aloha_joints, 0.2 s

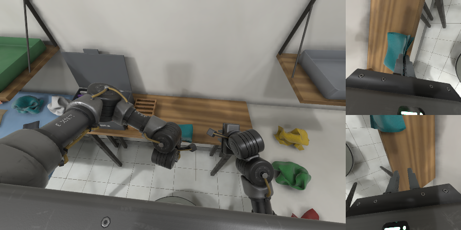R joints -2 5 -16 132 -9 -95 -65, 447 -170 98, 56 9 -82, 83 0 56, 24. L joints 66 4 -112 110 -72 -76 99, 441 7 32, 66 -22 -71, -73 0 -68, 4. Torso joints 793. Base. Head 6 54. Camera 123 7 679, 58 6 -81, 10 -99 0
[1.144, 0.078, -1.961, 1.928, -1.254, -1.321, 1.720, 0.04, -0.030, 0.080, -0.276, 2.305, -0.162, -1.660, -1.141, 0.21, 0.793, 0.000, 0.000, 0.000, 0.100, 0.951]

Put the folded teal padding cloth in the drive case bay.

[1.189, 0.084, -1.897, 1.947, -1.339, -1.197, 1.764, 0.03, -0.032, 0.079, -0.274, 2.304, -0.160, -1.657, -1.144, 0.21, 0.794, 0.000, 0.000, 0.000, 0.100, 0.951]
